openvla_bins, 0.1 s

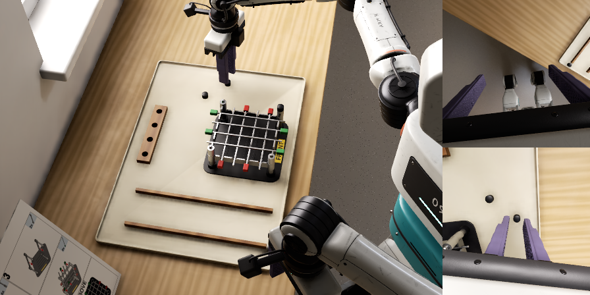R 15 -189 1654, 5 61 79, 45 -72 53, 28. L 125 255 1047, 4 60 80, -44 -71 55, 128. Camera 1260, -4 -60 -80

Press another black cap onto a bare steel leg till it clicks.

128 128 128 128 128 128 57 128 128 128 128 128 128 255
